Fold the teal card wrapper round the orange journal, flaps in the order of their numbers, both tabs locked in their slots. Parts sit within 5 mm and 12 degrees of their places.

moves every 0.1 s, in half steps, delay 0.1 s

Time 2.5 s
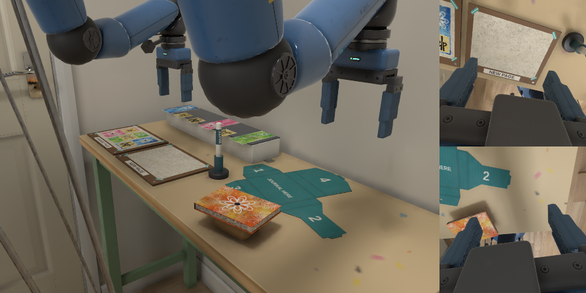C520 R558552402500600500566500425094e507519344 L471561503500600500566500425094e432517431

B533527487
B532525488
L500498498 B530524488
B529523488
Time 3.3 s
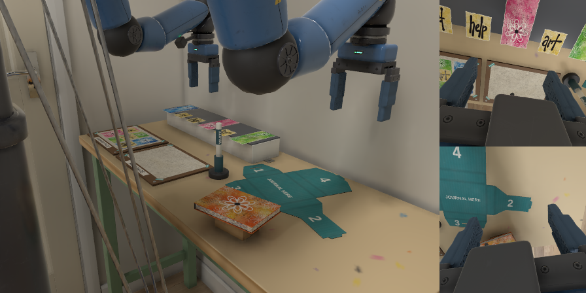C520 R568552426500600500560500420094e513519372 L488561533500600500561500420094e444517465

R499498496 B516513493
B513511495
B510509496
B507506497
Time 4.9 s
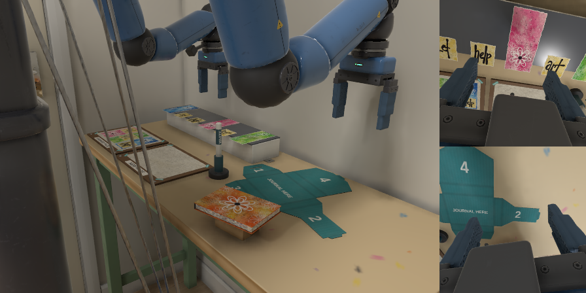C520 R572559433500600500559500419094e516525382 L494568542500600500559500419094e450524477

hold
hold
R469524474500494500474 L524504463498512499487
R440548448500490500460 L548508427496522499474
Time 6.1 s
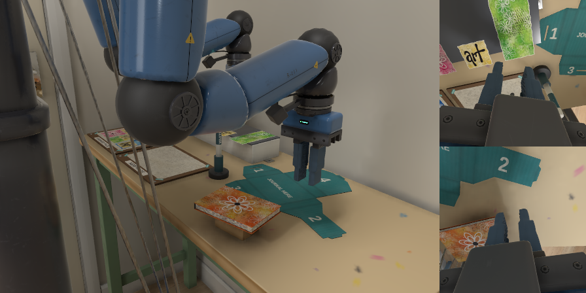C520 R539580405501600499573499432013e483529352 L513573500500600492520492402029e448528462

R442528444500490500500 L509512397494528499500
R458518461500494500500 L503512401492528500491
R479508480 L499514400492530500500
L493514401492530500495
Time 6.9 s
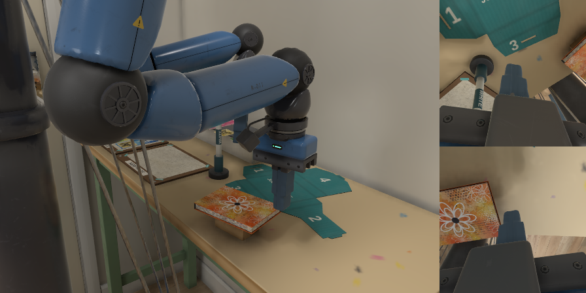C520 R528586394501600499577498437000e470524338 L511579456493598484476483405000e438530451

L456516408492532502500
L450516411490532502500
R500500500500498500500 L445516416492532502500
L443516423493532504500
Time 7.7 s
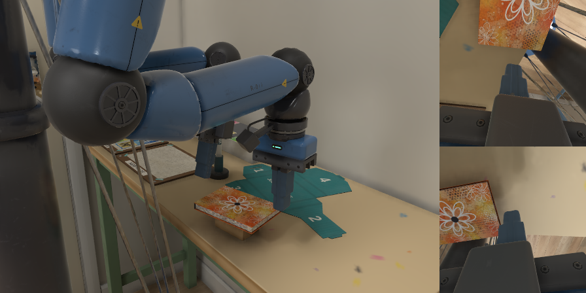C520 R527586394501600499578498437000e470524339 L491585424483597481440474424000e423530450

L500500500
hold
R498504500 L502504500
R493526504500502500500 L504526499498502500500
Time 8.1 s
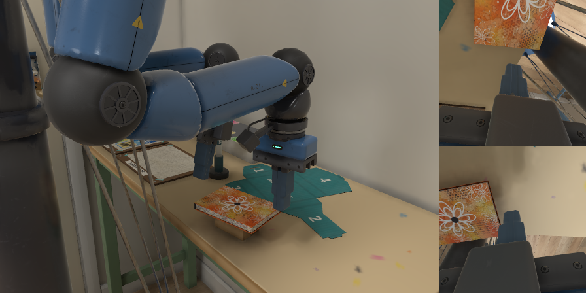C520 R528586394501600499578498437000e470524339 L490586424482597481440474425000e422530451

R488548509500504500500 L506546501500504500500
R488546511 L510544498
R488532509500502500500 L513532493
R490514509 L512516491
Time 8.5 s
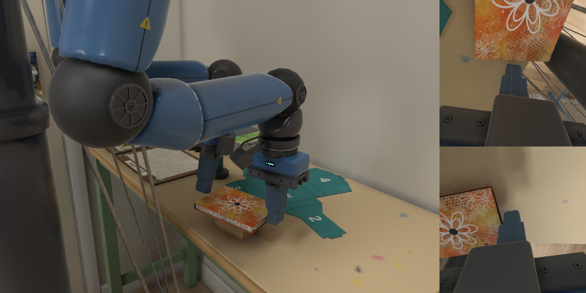C520 R525595395501600498577498436000e471525338 L492594423482597481438474426000e424530450

R490504509 L510504491
R493498506 L507498494
R495494503 L505494495
R495486505 L505486495
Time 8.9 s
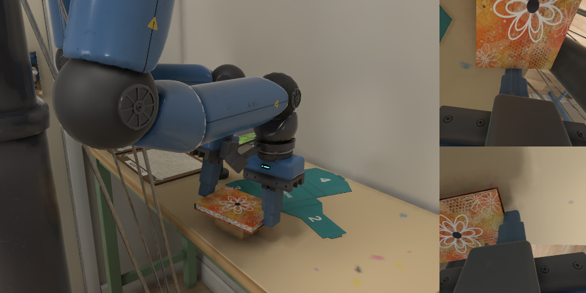C520 R524596396502600498576497436000e473525337 L493595422481597482438474426000e426530450

R495480505 L507478496
R495486503 L507482496
hold
hold
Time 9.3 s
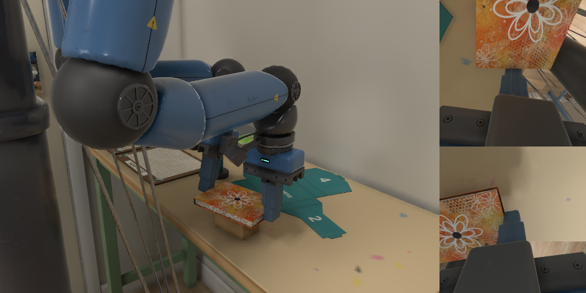C520 R524593396502600498576497436000e473524336 L493593422481597482438474426000e426530450

hold
R504498518502506501500 L520496516498506499500
R514498534502512501500 L535498537498512499500
R519498547502514501500 L545498551497514497500
R523498552502516501500 L549498560497516497500
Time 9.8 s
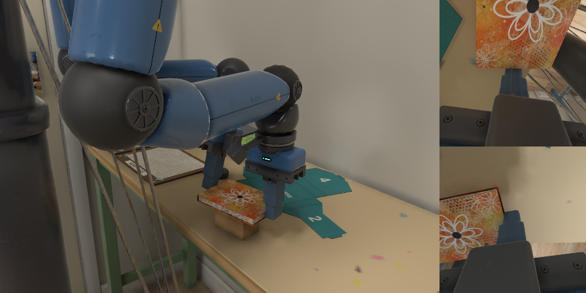C520 R525593399502600498573497432000e475526338 L496593426480596483435473429000e429530449

R523498554502518501500 L552496562500518498500
R523498554502520501500 L552496562500518498500
R521496555503520503500 L552496562499518496500
R522498557503518503500 L552498562499520496500
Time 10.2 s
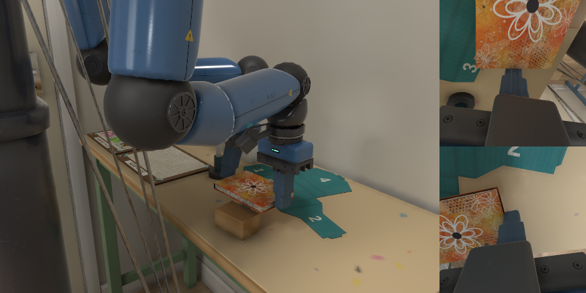C520 R531593409502600497564496423000e482529347 L505593440478596485427473438000e439530449

R522502558502518501500 L552502562500520498500
R522506558502518501500 L551508560500518498500
R522516558504518501500 L553518559500518498500
R522528558504520501500 L553528559497520497500
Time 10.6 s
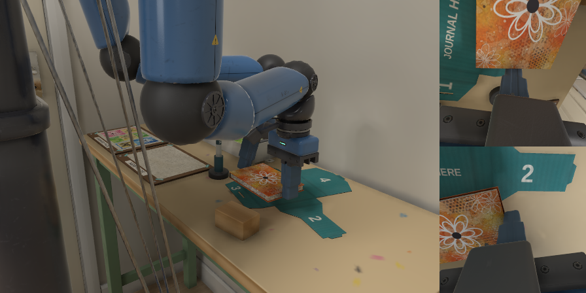C520 R537594420501600497552496415000e490530357 L515594454476596488418473449000e451528451

R522532558502518501500 L551532558497520497500
R522530558504518501500 L548532556500518498500
R519520553504516501500 L544522547500516498500
R514510542504512501500 L535512535500512498500
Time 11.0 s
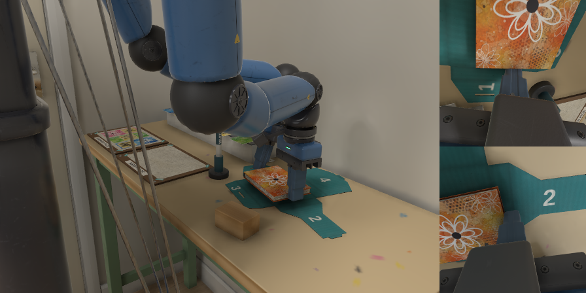C520 R542602431501600497540497408000e497530368 L526601468474596491412473461000e465523457

R508508527 L520510516
R501512514 L506514501
R498512509 L501514494
R500508508 L503510493
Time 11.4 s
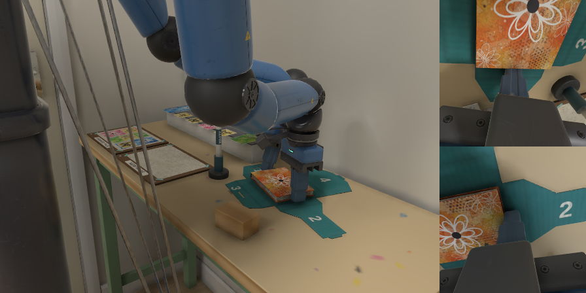C520 R544605436500600497535497406000e500530372 L530604474474596493410473466000e473519459

R499506506502500500500 L504506493
hold
hold
L503506493498500499500
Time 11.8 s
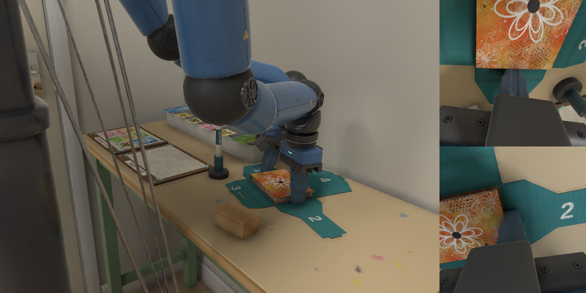C520 R544605436501600497534497406000e501529373 L530605474474596493410474466000e473519460

hold
R499506504502500501500 L503504495
R504504493505500503500 L499502504
R508502480 L493498516498500500510
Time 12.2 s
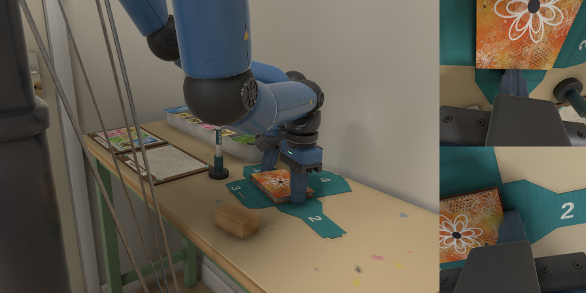C520 R544606436501600497534497406000e501530372 L530605474475597493410474466000e473519460

R506502480502500501500 L490490519499500502500
R502506489 L490484511497500505517
R499508488 L489484507496500507500
R499508480 L485488508496500509523
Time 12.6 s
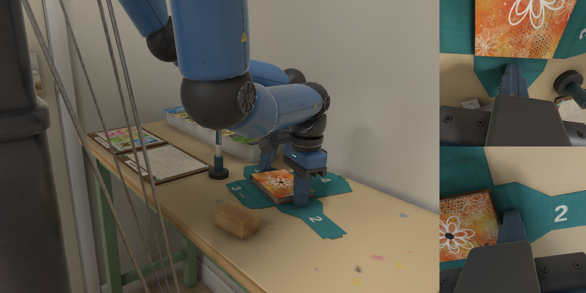C520 R545606433500600500535500406000e499530370 L529604476473596491410472467003e472519461

R497508468 L485492508496500509500
R497508462 L485496508496500509500
R497508460 L483496508497500507500
R495508460 L481496509497500507500
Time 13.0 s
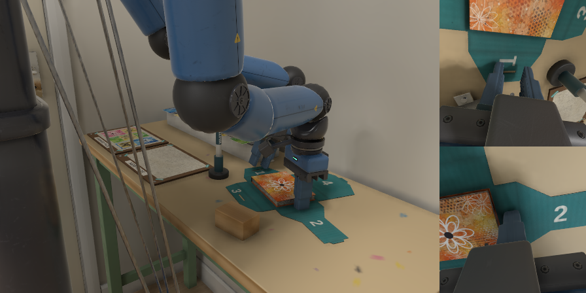C520 R545606428500600500535500406000e497530366 L525602478467594488412465468026e473518463

R496508466 L481498509496500509500
R497506470 L484500510496500509500
R497506480 L484502510497500507500
R499508488 L483504508497500507500
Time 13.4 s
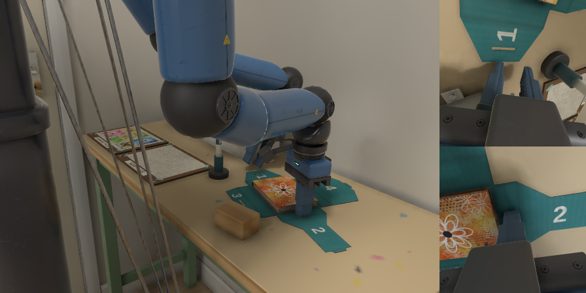C520 R544606422500600500534500406000e494531362 L521601480461591486414459469026e474518464

R499510494 L489506507496500509500
R499514496 L495506503496500507500
R500514498 L498504500499500504500
L500502500
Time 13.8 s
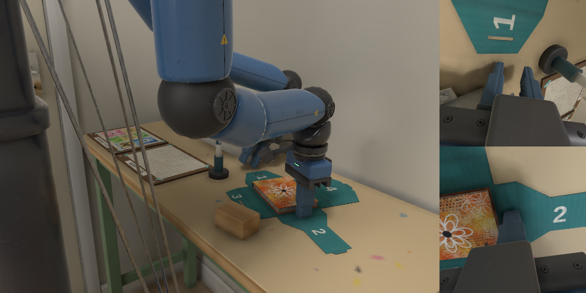C520 R544606421500600500535500406000e493530362 L518602482457589483417453470026e477515466

hold
hold
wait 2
L502500501
L503500503
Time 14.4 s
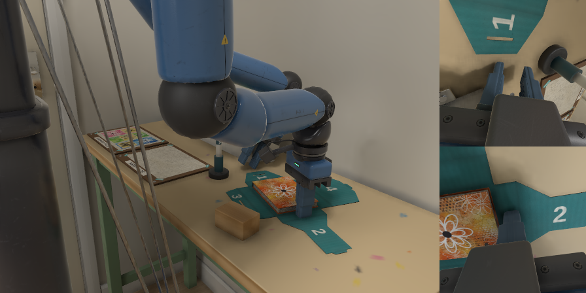C520 R544606421500600500535500406000e494530362 L518603482456588484417453470026e477515466

hold
hold
hold
L508508492500504500500
L513514485500506500500
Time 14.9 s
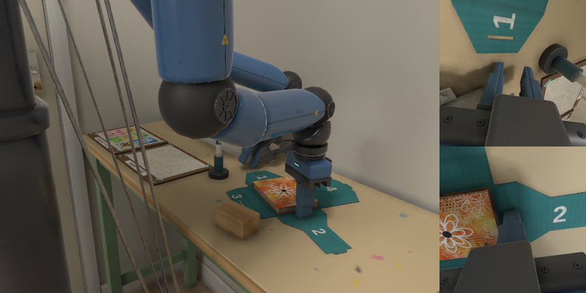C520 R544606421500600500535500406000e494530362 L518603482456588484417453470026e478515467

L513508487
L509504486
L505500488
L503494493
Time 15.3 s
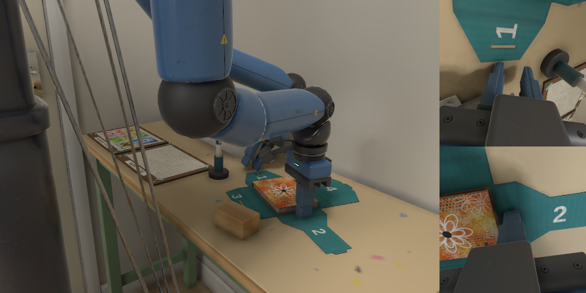C520 R544606421500600500535500406000e494530362 L520604480455588486416453471026e481513466

L503486493
L502484491
L504480491
L504476489
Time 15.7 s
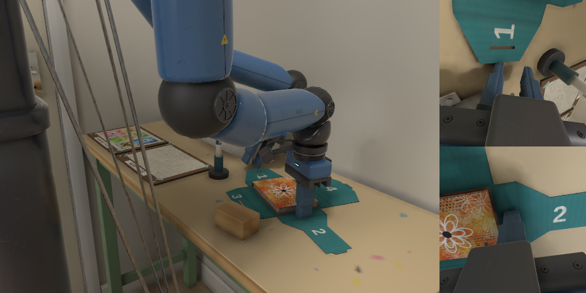C520 R544606421500600500535500406000e494531362 L520601480455588486417453471026e478515465

L505474486
L506474482
L508472480
L506478482
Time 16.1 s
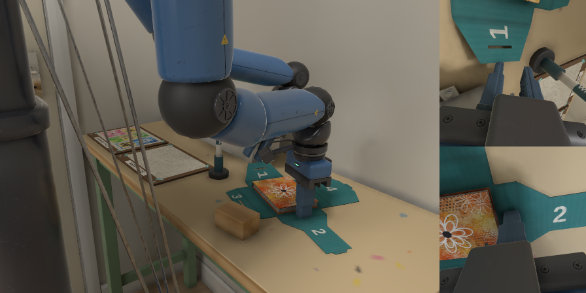C520 R544606421500600500535500406000e494530362 L521595477456588486416453471026e476517463

L498504509
L490532535
L491552531
L497556513
